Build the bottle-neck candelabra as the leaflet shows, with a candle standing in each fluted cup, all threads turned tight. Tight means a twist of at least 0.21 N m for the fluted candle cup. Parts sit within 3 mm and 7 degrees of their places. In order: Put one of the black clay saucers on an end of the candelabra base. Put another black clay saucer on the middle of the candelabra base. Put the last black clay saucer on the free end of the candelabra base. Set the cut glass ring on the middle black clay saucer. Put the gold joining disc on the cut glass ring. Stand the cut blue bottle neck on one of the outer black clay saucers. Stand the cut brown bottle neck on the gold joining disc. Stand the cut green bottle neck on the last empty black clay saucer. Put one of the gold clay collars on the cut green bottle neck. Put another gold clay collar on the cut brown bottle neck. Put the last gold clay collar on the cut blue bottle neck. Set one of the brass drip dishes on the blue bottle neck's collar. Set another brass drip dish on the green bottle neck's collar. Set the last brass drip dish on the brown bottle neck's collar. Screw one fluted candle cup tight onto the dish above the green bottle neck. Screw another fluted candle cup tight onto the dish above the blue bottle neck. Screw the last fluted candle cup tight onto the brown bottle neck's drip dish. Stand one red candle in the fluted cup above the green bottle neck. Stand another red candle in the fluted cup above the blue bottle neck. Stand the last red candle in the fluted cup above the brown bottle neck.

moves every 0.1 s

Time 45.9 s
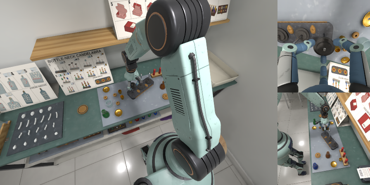C557 R483651365500600500402500478051t500467646i530518646m470516646e516527310 E480557

R500501500
hold
Ri483490494m518491494
hold
R500503500
R500507500
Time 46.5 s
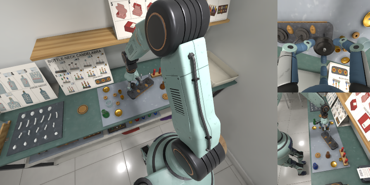C557 R483652365500600500402500478051t500467646i530517646m471517646e516528310 E480557

R500513500
R500519500
R500526500
R500530500
R500528500
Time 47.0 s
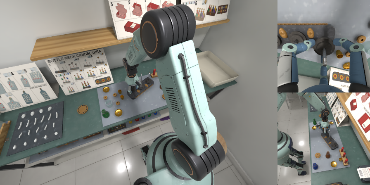C557 R483663365500600499402500478051t500467646i530517646m471517646e513534316 E480557

R500523501
R500516500
R500509500t500510497i486493496m513492496
R500504500t500503499i495498499m504497499
Rt500499500i501501500m499500500
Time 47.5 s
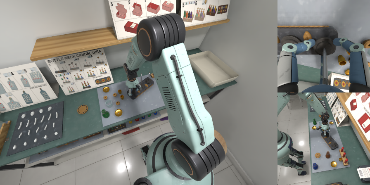C557 R483671365500600499403500478052t500467646i531517647m471517646e511538319 E480557

Rt500497500i502501500m497502500
Rt500495500i504502500m496502500
Rt500494500i504503500m495503500
Ri503502500m497502500
Ri501501500
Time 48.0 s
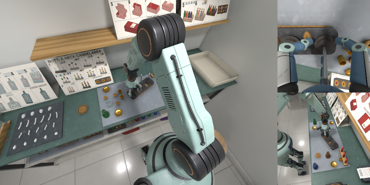C557 R483671365500600500402500478064t500460646i535520647m465520646e511538319 E480557

hold
hold
R500495500
R500487499
R500477496500499501500
R499470492500498502500
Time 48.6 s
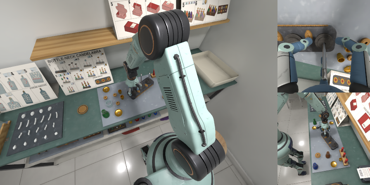C557 R483666364499600500403499477065t500460646i536520647m465520646e513535316 E480557

R496471486499496504500
R491477481498493506500
R483483477498491508500
R475489475497490508500
R466493477496489509500
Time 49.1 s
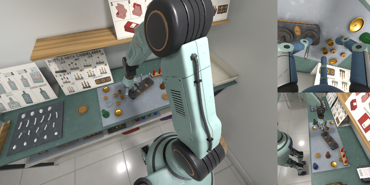C557 R476654353488599496407487465065t500460646i536520647m465520646e515526307 E480557

R458496481495488510500
R454501485495488511500
R453506488494488511500
R454513489494488510500
R455518491494488510500
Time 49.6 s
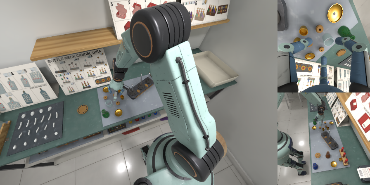C557 R451656344473595482421468447065t500460646i536520647m465520646e507531309 E480557

R462521493494489509500
R472521494495492507500
R483517497497496504500
R493512499
R499507500500500501500
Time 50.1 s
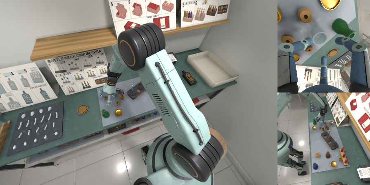C557 R438665340467590471432457441065t500460646i536520647m465520646e498543315 E480557

hold
hold
hold
R499505500
R499511499
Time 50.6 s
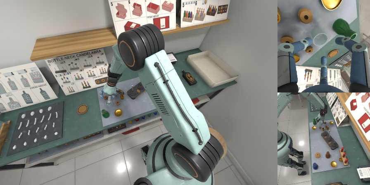C557 R438666340467590472432456441065t500460646i536520647m465520646e498544316 E480557

R498520499
R499526499t500504500i495497500m504497500
R499522500
R500515500t500504500
R501507500t500504500i495497500m504498500
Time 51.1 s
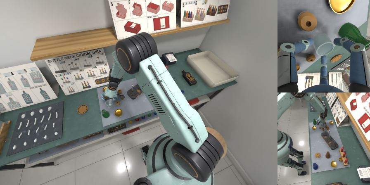C557 R437677340467590471432456441057t500463646i531518647m469518646e495551319 E480557

R500502500t500504500i495497500m504498500
Rt500504500i499500500m504498500
Rt500499500m504498500
Rt500502499i495497498m504498499
Rt500507498i488493496m508495497
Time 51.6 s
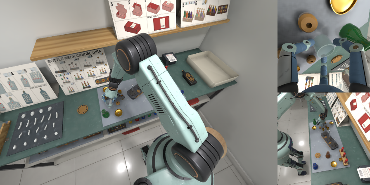C557 R437678340467590471432456441052t500465646i530517647m472516647e495551319 E480557

Rt500512497i484491495m513492495
Ri485492495m514492495
hold
Rm514493495
R500499500
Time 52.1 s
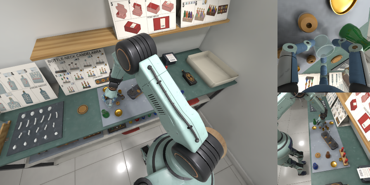C557 R437677340467590472432456441048t500467646i528516646m472515646e495551319 E480557

R501495501
R503489502
R510480506500501500500
R517472510500502500500
R523465515500504500500
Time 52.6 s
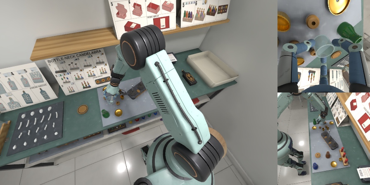C557 R443667344466590473431456442048t500468646i528515646m472515646e499545317 E480557

R527463517499507500500
R528461518499509500500
R528461517500510500500
R529462518500510500500
R531464518499509499500
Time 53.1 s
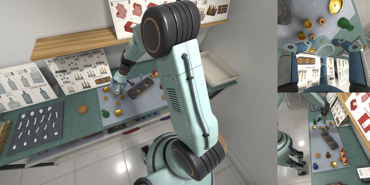C557 R458646354461590479422456456048t500468646i528515646m472515646e514530312 E480557

R534467520500509499500i485494495
R537472521500509500500
R539476522499509500500
R540480524500509500500
R541482524500509499500
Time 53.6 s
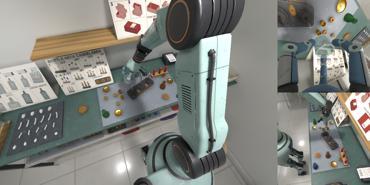C557 R479632367458590486415456470048t500468646i527516646m472515646e527523309 E480557

R542484524500510499500
R541486524500509500500
R539489523500508500500
R532494519500505500500
R522499514500502499500m515494495
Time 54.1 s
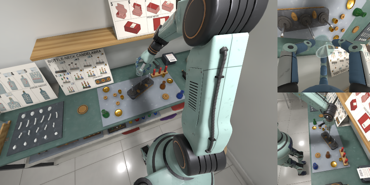C557 R499626379456590491412456482048t500468646i527516646m472515646e536522310 E480557

R512504508500501499500
R504506503
R501504500
hold
hold
hold
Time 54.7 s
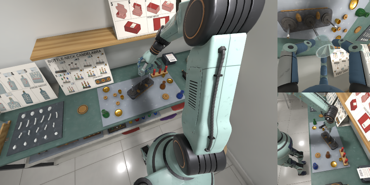C557 R501628380457590492412456483048t500468646i527516646m473516646e537524312 E480557

R500507500
R500515500
R500528500
R499539500
R499547500
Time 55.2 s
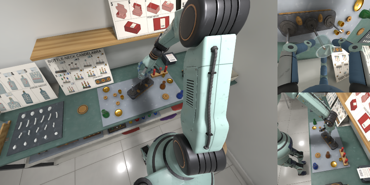C557 R501639380457590491412456483047t500468646i527516646m473516646e536528317 E480557

R500551500
R501549500i485495495
R501543501
R500531500
R500520500
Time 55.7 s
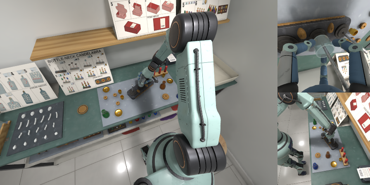C557 R501664380457590491412456483047t500468646i527516646m473516646e535540328 E480557

R500509500
hold
hold
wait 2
R501500499
R501501499
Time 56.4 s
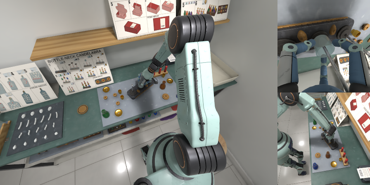C557 R501666380457590492412456483047t500468646i527516646m473516646e535542330 E480557

R500502500
R500504500
R500504500m514495495
R500504500
R500503500
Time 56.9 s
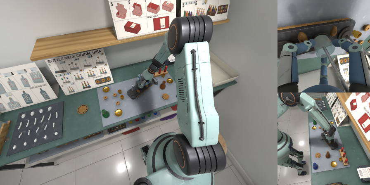C557 R501668380457590492412456483048t500469646i527517646m472517646e535543330 E480557

R500503500
R500500500
hold
Rt499507498m516492495
hold
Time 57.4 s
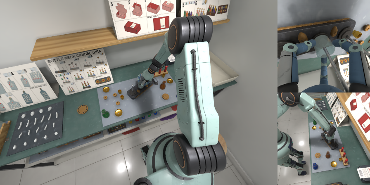C557 R501668380457590492412456483048t500469646i527518646m472517646e535543330 E480557

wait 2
Rt500505498i491496497m510495497
Rt500501500i498499500m502499500
Rt500498500i501501500m499501500
Rt500496500i503502500m497502500
Rt500494500i504502500m496502500
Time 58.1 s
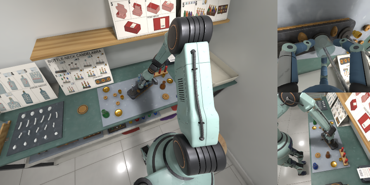C557 R501668380457590492412456483054t500466646i530519647m470519647e535543330 E480557

Rt500494501i505502500m495502500
Ri503501500m497501500
Ri502500500
R500498500t500495500i504502500m496502500
R500492500
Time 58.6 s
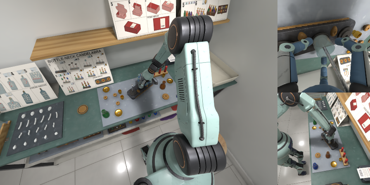C557 R501667380457590492412456483065t500459647i535521647m465521647e535542330 E480557

R501483500i503501500
R505472500500500499500
R510467500500500498500i501500500m499500500
R516472500501499496500
R523482499501499494500
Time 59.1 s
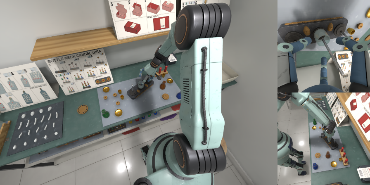C557 R507653380461592493410460482070t500457647i537521647m463522647e537534323 E480557

R533493497501500493500
R542503493501500491500
R546509487501499490500
R547512481502499489500
R545514477502499488500
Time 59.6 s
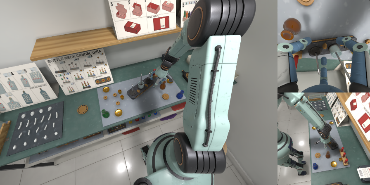C557 R531656374477597496405477480070t500457647i537521647m463522647e543529319 E480557

R543517473502499488500
R540521470502499488500
R535525471502499489500
R527529476501499490500
R519530483501500491500
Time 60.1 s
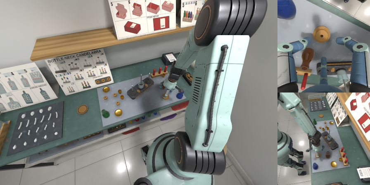C557 R551669361496600499403496478070t500457647i537521647m463522647e547529319 E480557

R509524491501500494500
R502516496
R500508498
R500502500
hold
hold
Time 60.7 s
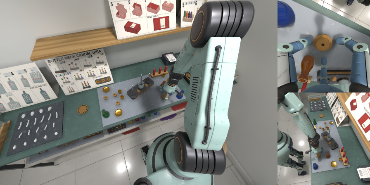C557 R552675359499600500402499478070t500457647i537521647m463522647e547532322 E480557

R501507501500500499500
R501513502t500505500i496497500m504497500
R501515502
R501514502t500505500i496498500m504497500
R500509500t500505500i495498500m505498500
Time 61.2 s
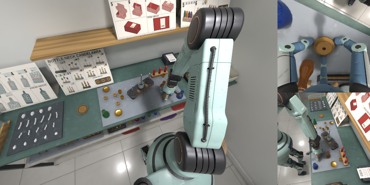C557 R553681360500600500402500478061t500462647i534519647m466519647e548537327 E480557

Rt500505500i495498500m505498500
Rt500505500i496498500m505498500
Rt500499500i500499500m505497500
Rt500503499i496498499m503498499
Rt500509498i489493497m510494497
